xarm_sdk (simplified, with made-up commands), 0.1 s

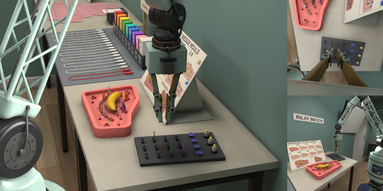R 374 -503 929, 2 1 -100, -15 -99 -1, 14. Base. Camera -959 -50 1653, 87 -25 -42, -28 -96 0
arm.set_servo_cartesian([374.3, -502.9, 928.7, -179.5, -1.1, -8.5])
arm.set_gripper_position(68)
base.move(0.0, 0.0, 0.0)

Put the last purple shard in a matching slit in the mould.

arm.set_servo_cartesian([325.2, -528.0, 926.7, -180.1, 0.2, -8.3])
base.move(-0.1, 0.0, 0.0)
